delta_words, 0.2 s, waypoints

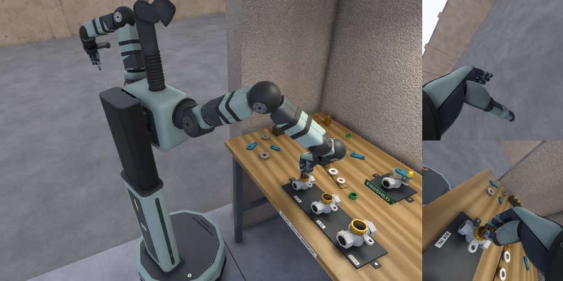R 307 719 764, 0 100 0, -27 0 96, 2, tips 14 33 104, 20 49 106, 5 45 105, -8 34 48. L -648 500 1458, -2 100 2, 42 3 -91, 81, tips 13 10 103, 18 -89 104, 3 -89 105, -11 -90 102. Base. Camera 810, -4 58 81, 100 7 0

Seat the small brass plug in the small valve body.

R down 1 near 3 tipaway 0 close 2t501522489i497484494m499489494r500501499 L right 0 B500500500
